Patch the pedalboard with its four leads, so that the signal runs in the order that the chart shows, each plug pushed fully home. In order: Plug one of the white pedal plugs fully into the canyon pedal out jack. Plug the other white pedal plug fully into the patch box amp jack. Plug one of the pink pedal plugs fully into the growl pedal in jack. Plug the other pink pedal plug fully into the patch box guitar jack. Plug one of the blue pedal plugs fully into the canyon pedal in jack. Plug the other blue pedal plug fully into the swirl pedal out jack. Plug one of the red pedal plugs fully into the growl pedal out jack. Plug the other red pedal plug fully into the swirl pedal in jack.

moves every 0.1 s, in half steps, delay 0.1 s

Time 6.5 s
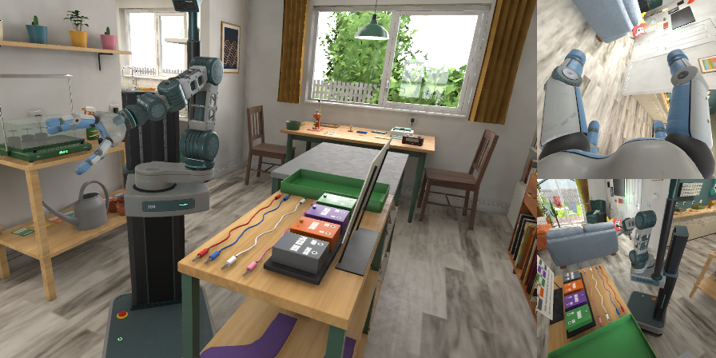C518 R371560478434540437425461554160t500407658i593500658m500593658r407500658e443506578

B513501585
B513501582
B513501580
B512501577
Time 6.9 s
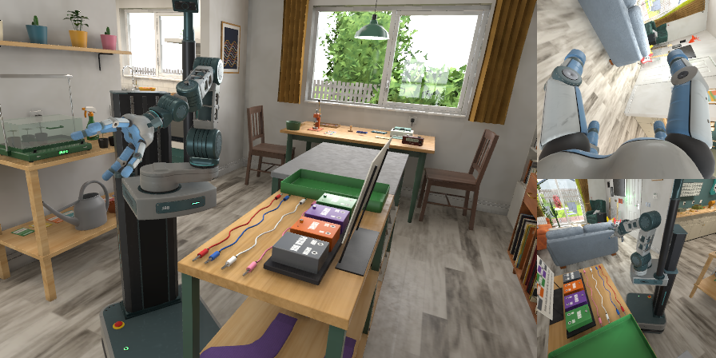C518 R398560470451540422414461534160t500407658i593500658m500593658r407500658e443506585

B511501573
B511500569
R498500499 B510500564
B510500561
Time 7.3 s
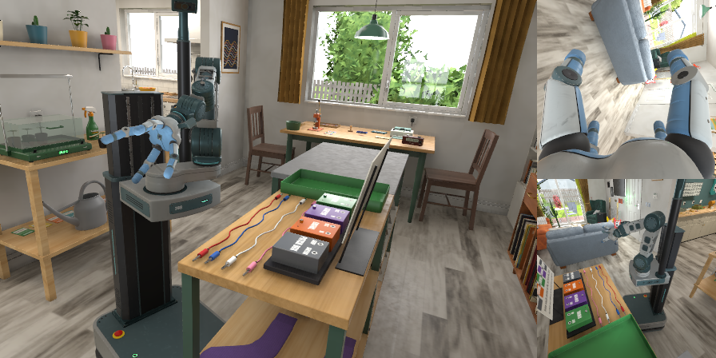C518 R421560470468540414409461516160t500407658i593500658m500593658r407500658e442506591

B509500556
B508500551
B507500546
B507500540
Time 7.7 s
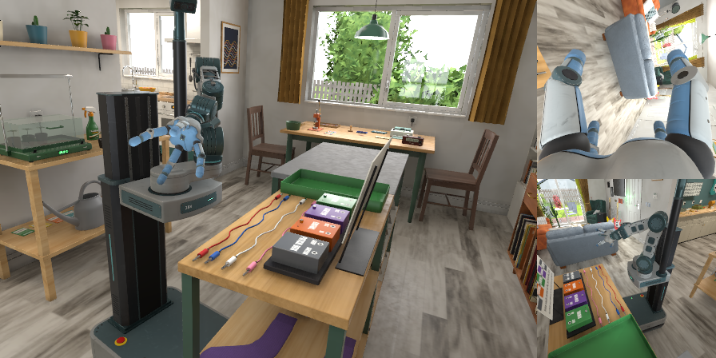C518 R438560472482540410408461502160t500407658i593500658m500593658r407500658e440506595

B506500534
B505500529
B503500523
R498500499 B502500516
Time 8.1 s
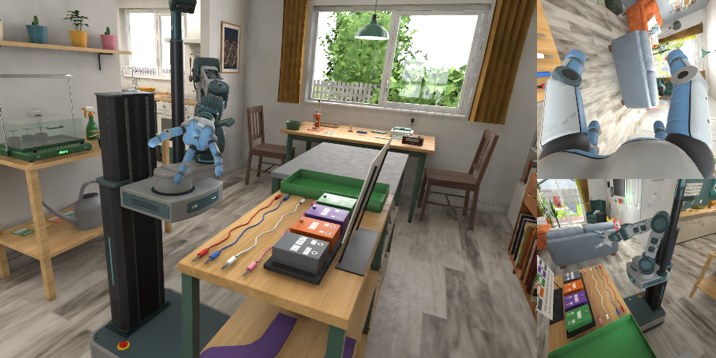C518 R448560475490540409408461493160t500407658i593500658m500593658r407500658e439506598

B502500509
B502500504
hold
hold
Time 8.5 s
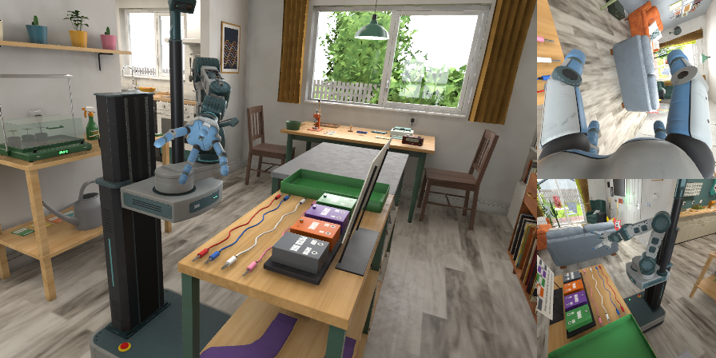C518 R451560475492540409408461491160t500407658i593500658m500593658r407500658e439506598

hold
R503500499 B500500500
R515506501504496502500
R540516506508488502500
